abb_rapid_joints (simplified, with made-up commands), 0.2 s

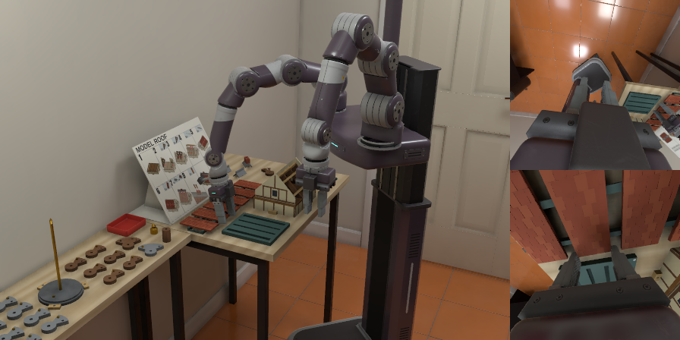R joints -2 74 13 76 19 26 -151, 451 -142 25, -15 14 -98, -70 -71 1, 57. L joints 30 16 29 112 0 25 13, 331 346 259, -3 -2 -100, 68 -73 -1, 28. Torso joints 856. Base. Camera 916 1660 948, -28 -88 -37, -95 30 0
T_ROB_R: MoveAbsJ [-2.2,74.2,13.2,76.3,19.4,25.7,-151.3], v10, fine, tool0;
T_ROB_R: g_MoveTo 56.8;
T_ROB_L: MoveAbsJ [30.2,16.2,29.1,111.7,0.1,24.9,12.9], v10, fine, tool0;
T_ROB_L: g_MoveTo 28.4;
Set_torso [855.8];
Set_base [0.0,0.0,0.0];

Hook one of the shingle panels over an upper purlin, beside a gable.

T_ROB_R: MoveAbsJ [-1.8,71.9,13.4,78.3,19.4,26.2,-149.6], v60, fine, tool0;
T_ROB_R: g_MoveTo 46.9;
